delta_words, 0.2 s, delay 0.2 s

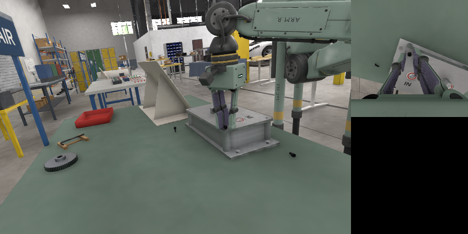R 115 186 491, 0 100 1, -66 -1 76, 18. Base. Camera 1139, -4 30 95, 99 12 0

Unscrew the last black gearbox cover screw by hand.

R up 1 near 6 cw 55 B500500500
